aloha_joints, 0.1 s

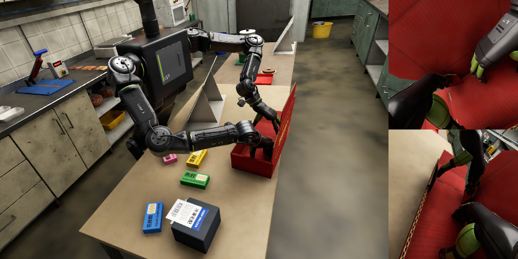R joints 52 20 -67 74 75 -55 -36, 508 -3 797, 1 0 -100, 23 97 1, 73, tips 16 2 124, 21 89 125, 5 90 125, -13 91 122, -27 90 109. L joints 76 39 -106 110 30 -67 98, 480 128 832, 1 -7 -100, -99 -11 0, 96, tips 17 16 121, 21 -107 124, 4 -106 125, -13 -107 122, -28 -103 103. Torso joints 439. Base. Camera 782 -686 1455, -55 62 -56, 80 59 -14
[1.324, 0.688, -1.856, 1.927, 0.525, -1.169, 1.718, 1.00, 0.017, 0.016, 0.121, 0.021, -0.107, 0.124, 0.004, -0.106, 0.125, -0.013, -0.107, 0.122, -0.028, -0.103, 0.103, 0.910, 0.357, -1.165, 1.296, 1.304, -0.962, -0.636, 0.76, 0.016, 0.002, 0.124, 0.021, 0.089, 0.125, 0.005, 0.090, 0.125, -0.013, 0.091, 0.122, -0.027, 0.090, 0.109, 0.439, 0.000, 0.000, 0.000]

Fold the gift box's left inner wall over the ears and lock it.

[1.342, 0.673, -1.872, 1.919, 0.535, -1.166, 1.731, 0.99, 0.020, 0.011, 0.123, 0.022, -0.109, 0.122, 0.004, -0.107, 0.126, -0.013, -0.107, 0.122, -0.027, -0.104, 0.102, 0.896, 0.358, -1.167, 1.280, 1.310, -0.951, -0.658, 0.74, 0.015, 0.004, 0.125, 0.021, 0.089, 0.125, 0.004, 0.090, 0.126, -0.012, 0.091, 0.122, -0.028, 0.093, 0.108, 0.437, 0.000, 0.000, 0.000]
